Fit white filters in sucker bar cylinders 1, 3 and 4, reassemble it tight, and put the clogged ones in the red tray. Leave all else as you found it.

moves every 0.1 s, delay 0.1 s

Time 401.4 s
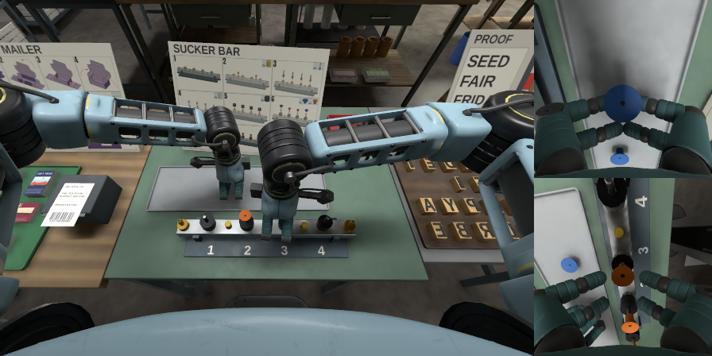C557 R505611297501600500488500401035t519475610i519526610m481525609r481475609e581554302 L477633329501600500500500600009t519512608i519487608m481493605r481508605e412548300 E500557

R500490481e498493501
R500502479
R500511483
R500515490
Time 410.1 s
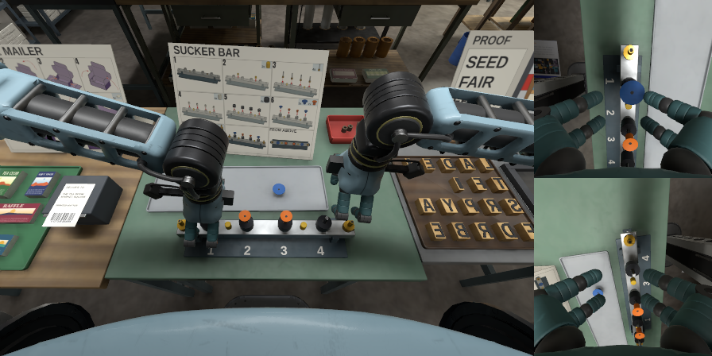C557 R537599302501600500488500401046t519469615i519531615m481531615r481469615e610549283 L468608293486599501500499600046t519531615i519469615m481469615r481531614e402532292 E500557

L501515492499500491500
L501514497
L501511500
L500511500t500502502
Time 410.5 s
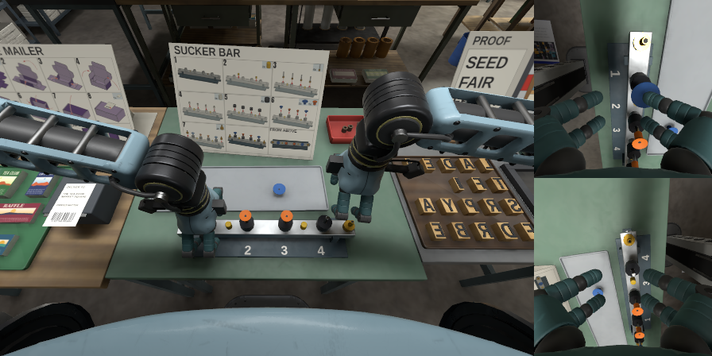C557 R537599303501600500488500401046t519469615i519531615m481531615r481469615e610549283 L469612291500600501500499600044t519529613i519469615m481469615r481531614e396536288 E500557

hold
Lt500505504
hold
Lt500506505
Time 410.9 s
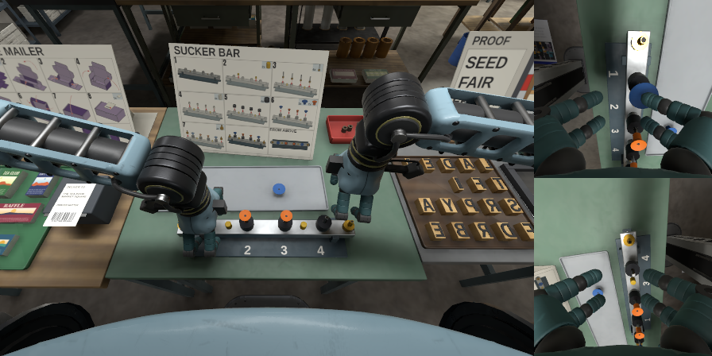C557 R537599303501600500488500401046t519469615i519531615m481531615r481469615e610550283 L469613291499600502500498600043t519528612i519469615m481469615r481531614e396536289 E500557

Lt500507505
Lt500508506
R496499502 L500505498t500508506
R491499506 L499500498t500509506
R482500513 L497489499t500507505i500500499m500500499
